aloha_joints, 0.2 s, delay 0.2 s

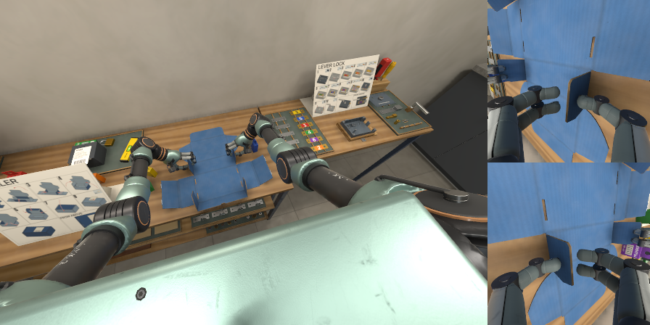R joints 42 -2 32 36 -79 -99, 596 -84 53, -5 59 -81, 0 81 59, 20, tips 0 -19 128, 12 19 129, -12 18 130. L joints 37 3 42 39 -83 -96, 590 130 54, -1 -59 -81, -5 81 -59, 22, tips 0 20 129, 12 -20 130, -12 -19 130. Torso joints 825. Base. Camera 121 -17 770, 49 -13 -86, -26 -97 0
[0.645, 0.054, 0.728, 0.682, -1.447, -1.676, 0.17, 0.000, 0.020, 0.129, 0.012, -0.020, 0.130, -0.012, -0.019, 0.130, 0.737, -0.026, 0.563, 0.622, -1.385, -1.719, 0.16, 0.000, -0.019, 0.128, 0.012, 0.019, 0.129, -0.012, 0.018, 0.130, 0.825, 0.000, 0.000, 0.000]

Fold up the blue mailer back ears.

[0.676, 0.050, 0.678, 0.658, -1.441, -1.674, 0.00, 0.000, 0.007, 0.123, 0.012, -0.009, 0.126, -0.012, -0.008, 0.126, 0.773, -0.030, 0.503, 0.604, -1.368, -1.720, 0.13, 0.000, -0.017, 0.127, 0.012, 0.015, 0.129, -0.012, 0.014, 0.129, 0.825, 0.000, 0.000, 0.000]
